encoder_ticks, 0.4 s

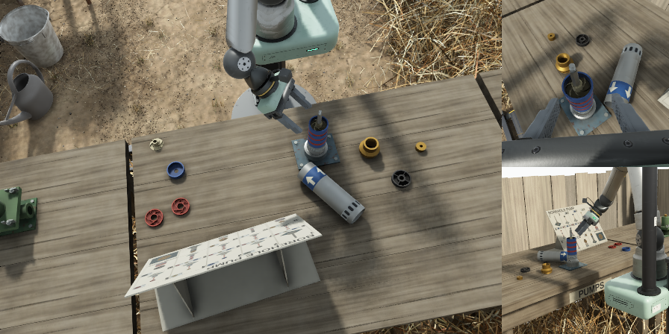R joints 24 15 4 121 59 53 59, 507 -10 186, 36 61 -71, 86 -51 1, 70. Torso joints 465. Base. Camera 1102 -170 1124, -45 1 -89, 17 98 -8
2325,2216,2096,3420,2715,2650,2723,70,465,0,0,2048

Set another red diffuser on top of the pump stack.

2406,2298,2042,3357,2680,2722,2645,70,465,0,0,2048
